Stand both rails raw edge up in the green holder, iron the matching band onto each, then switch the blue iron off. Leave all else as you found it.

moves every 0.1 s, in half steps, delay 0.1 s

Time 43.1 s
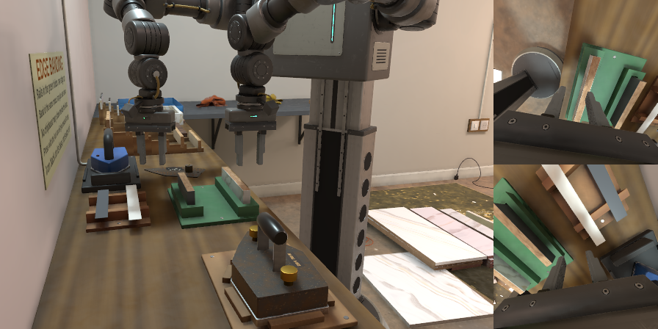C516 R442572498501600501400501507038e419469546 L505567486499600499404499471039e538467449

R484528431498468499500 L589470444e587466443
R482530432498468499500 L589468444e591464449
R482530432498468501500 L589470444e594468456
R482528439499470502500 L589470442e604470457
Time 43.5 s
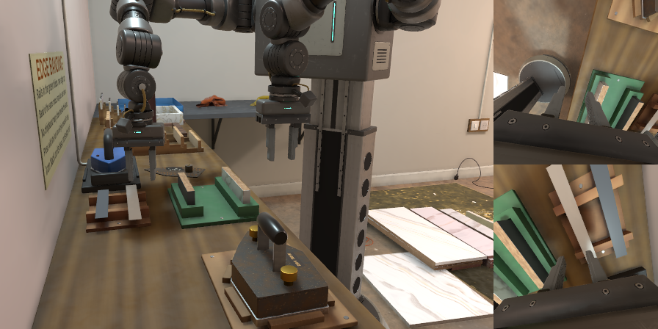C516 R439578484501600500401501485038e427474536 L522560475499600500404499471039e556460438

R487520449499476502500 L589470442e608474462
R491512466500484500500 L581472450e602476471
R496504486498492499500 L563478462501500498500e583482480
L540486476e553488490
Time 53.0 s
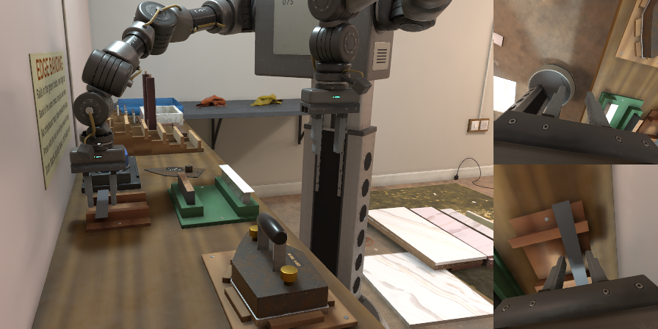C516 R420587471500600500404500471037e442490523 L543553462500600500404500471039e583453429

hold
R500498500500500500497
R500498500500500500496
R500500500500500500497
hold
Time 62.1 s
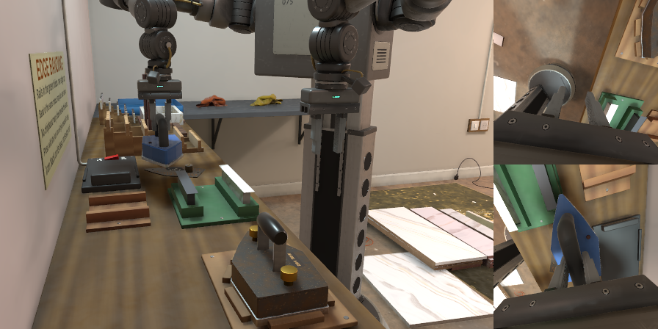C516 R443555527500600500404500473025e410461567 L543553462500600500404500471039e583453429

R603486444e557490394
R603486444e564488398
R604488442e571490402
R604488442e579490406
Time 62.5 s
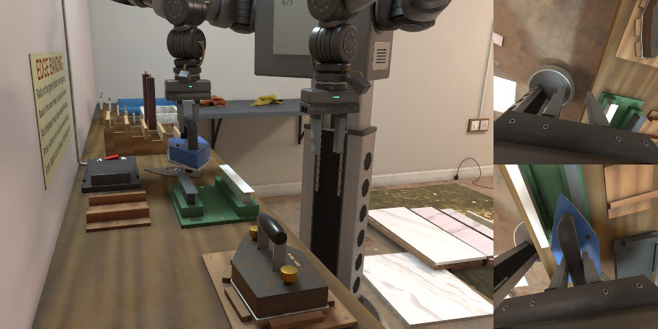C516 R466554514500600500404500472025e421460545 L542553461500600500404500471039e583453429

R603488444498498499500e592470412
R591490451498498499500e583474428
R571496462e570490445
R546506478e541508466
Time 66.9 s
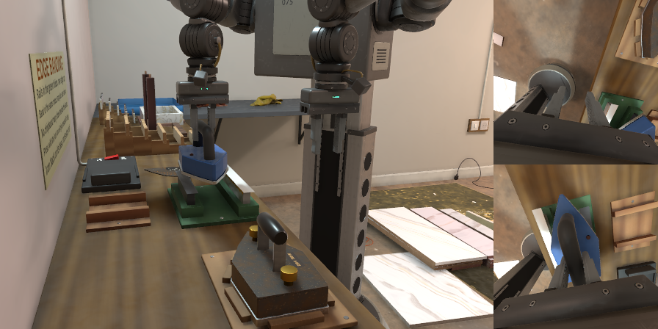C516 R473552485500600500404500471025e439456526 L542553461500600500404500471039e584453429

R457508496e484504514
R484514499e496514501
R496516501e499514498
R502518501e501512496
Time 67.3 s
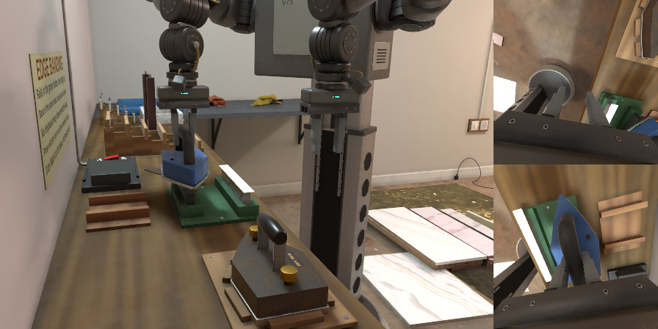C516 R465555485500600500404500471025e434458530 L542553461500600500404500471039e583453429

R500516500e504512495
Re503508497
hold
R501496502
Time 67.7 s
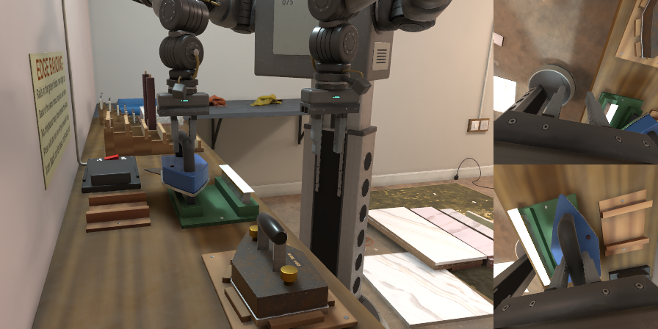C516 R465559484500600500404500471025e434461529 L543553461500600500404500471039e583453429

hold
hold
R502500501
R502502501
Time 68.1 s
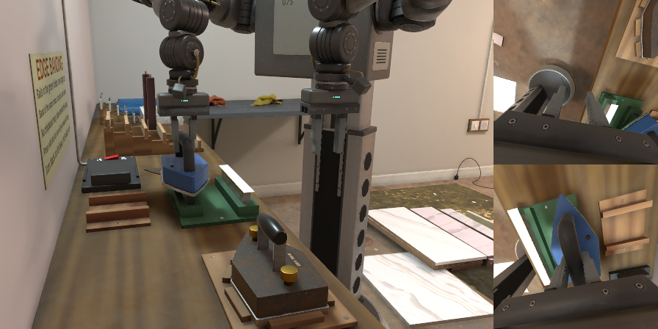C516 R465559485500600500404500471025e434461529 L543553461500600500404500471039e583453429

hold
hold
hold
hold
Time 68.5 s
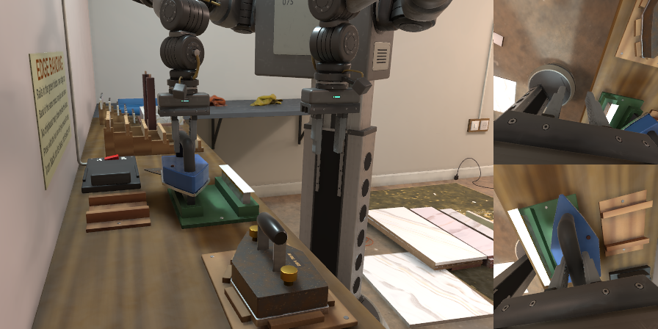C516 R465559484500600500404500471025e434461529 L543553462500600500404500471039e583453429

hold
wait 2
R499498502
R499480502
R494462507
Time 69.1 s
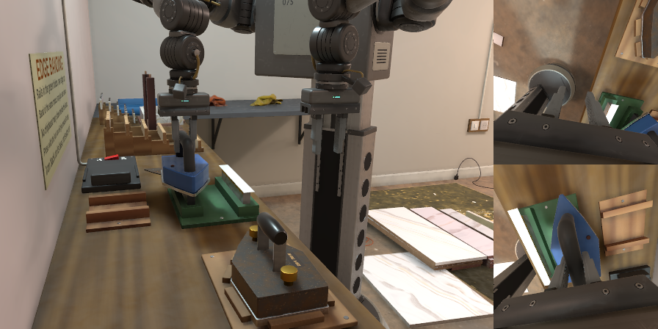C516 R465559485500600500404500471025e434461529 L543553461500600500404500471039e583453429

R476454525
R453464549
R432484572e443484569
R421496582e438492580
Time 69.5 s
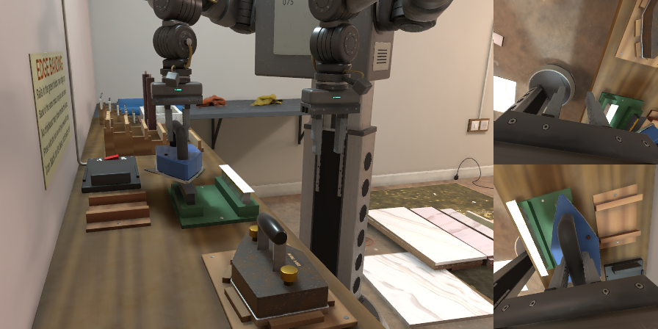C516 R459553491500600500404500471025e430457535 L543553461500600500404500471039e584453429

R416502584e438498588
R418502583e443498592
R420502583e448498595
R422502584e454502597
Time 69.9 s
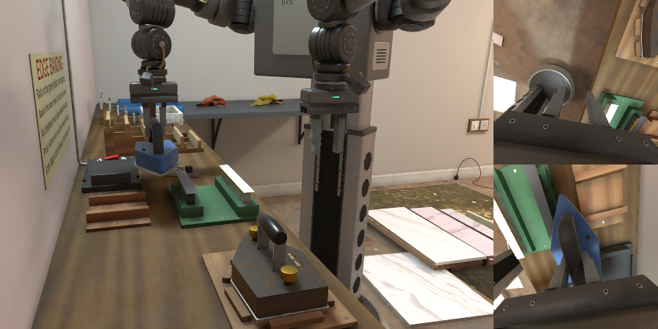C516 R444555505500600500404500471025e417456552 L542553461500600500404500471039e583453429

R420502585e463502595
R418502585e468502597
R418504585e472506600
R420504583e476520601
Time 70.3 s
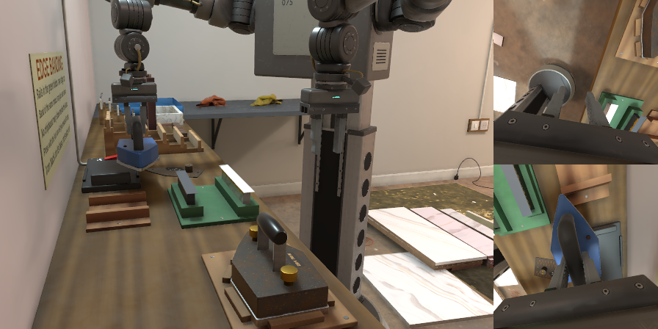C516 R426557524500600500404500471025e409457572 L542553461500600500404500471039e584453429

R420504585e479530604
R420504585e486528600
R420508585e494516594
R424516578
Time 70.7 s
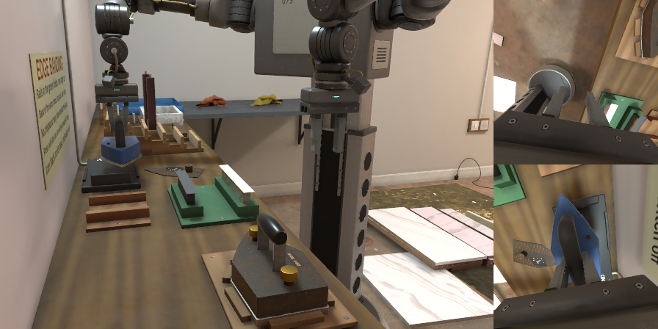C516 R410559541500600500404500471025e404462593 L542553462500600500404500471039e583453429

R444530559e499532554
R467542536e498536529
R487542515e498530508
R497530503
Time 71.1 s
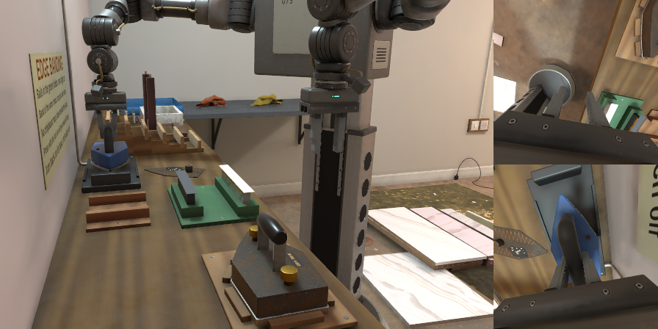C516 R399567552500600500404500471025e404468605 L542553462500600500404500471039e583453429

R503510497
R504498499
hold
hold
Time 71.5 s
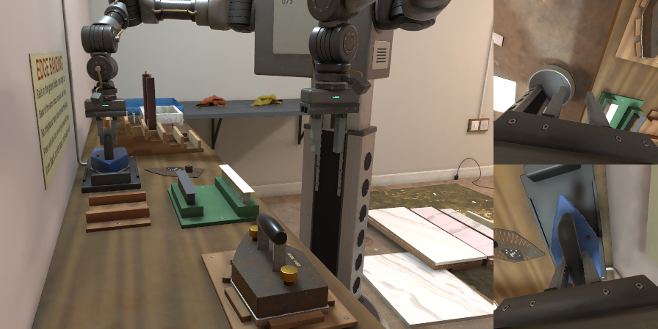C516 R399571552500600500404500471025e404471605 L542553462500600500404500471039e583453429

hold
R501500498500500500525
hold
R502500501
hold
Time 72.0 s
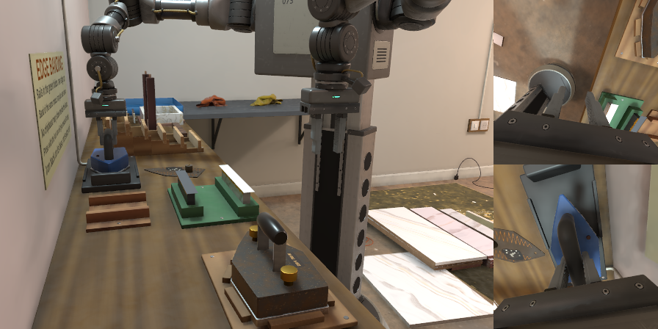C516 R399571552500600500404500471025e404471605 L543553462500600500404500471039e583453429

hold
hold
R502488501
R502466501
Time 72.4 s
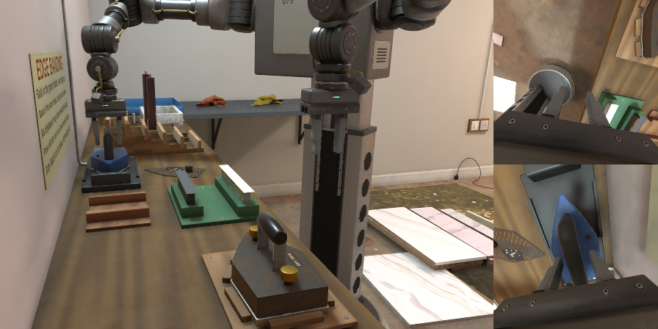C516 R399571552500600500404500471050e404471605 L543553462500600500404500471039e583453429

R500444500
R500428500
R500436500
R500460500
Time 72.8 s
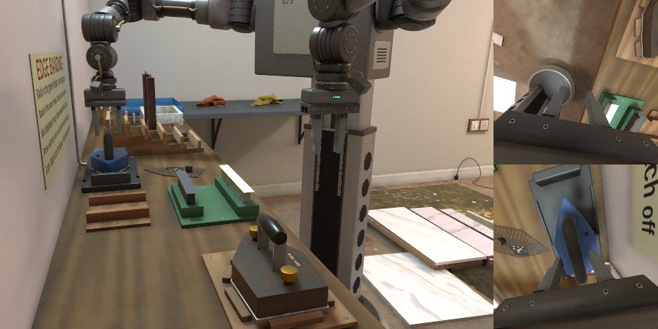C516 R399561552500600500404500471050e404467607 L543553462500600500404500471039e583453429

R500486500
hold
hold
hold
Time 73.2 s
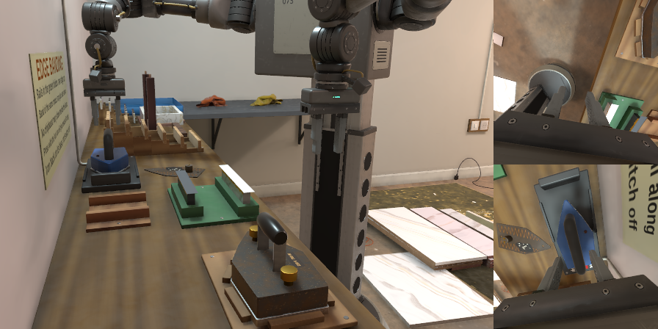C516 R399556552500600500404500471050e405465608 L543553462500600500404500471039e583453429

hold
R498498520498500499460
R496500545494500498460
R491500574488500497460
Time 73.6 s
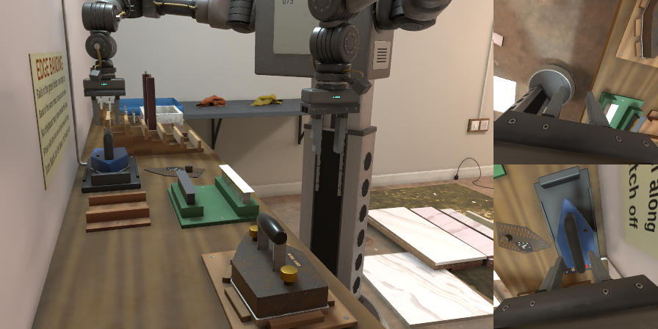C516 R399556554500600499404500471037e405465609 L543554461500600500404500471039e583453429

R488500592485500496470
R489506599485500496500
R491522589487500496500
R493554560490500497500
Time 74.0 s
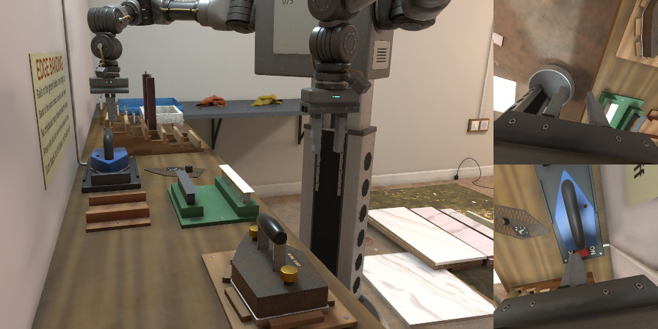C516 R397557572503599489404500471000e410470632 L543553462500600500404500471039e583453429

R495584532
R498602516498500499500
R497600512498500499500
R499580510e494526484
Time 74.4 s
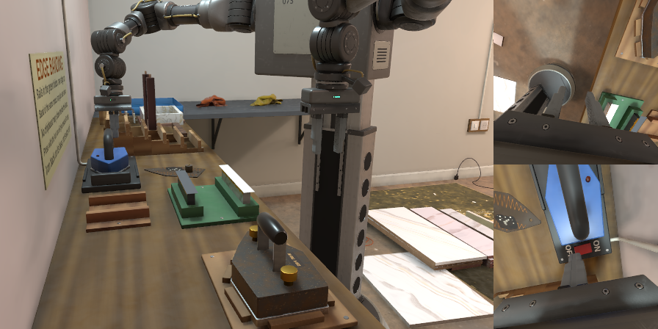C516 R396571578504599486404500471000e413475639 L543553462500600500404500470039e583453429

R500556506
R501538502
R500528500
R500524500
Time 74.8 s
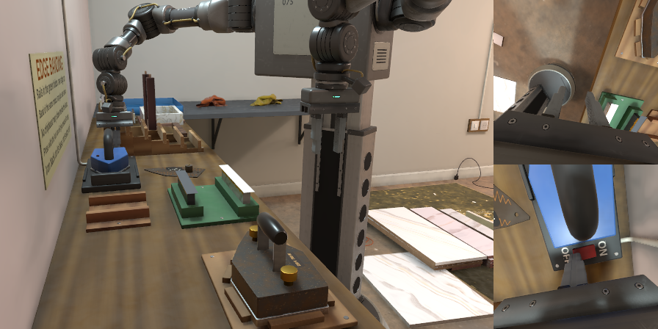C516 R396584580505599485404500471000e412479636 L543553462500600500404500471039e583453429

R500522500
R500514500
R500512500
hold
